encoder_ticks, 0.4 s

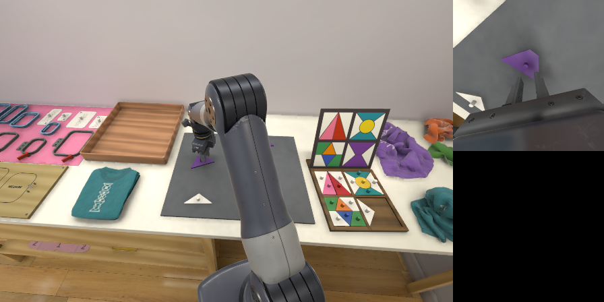R joints -6 50 71 0 59 131, 590 56 54, 0 0 -100, 82 -57 1, 25. Torso joints 464. Base. Camera 19 131 690, 66 -19 -73, -28 -96 0
1978,2615,2858,2045,2716,3537,25,464,0,0,2048

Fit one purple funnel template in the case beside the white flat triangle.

1962,2637,2816,2050,2734,3557,25,464,0,0,2048
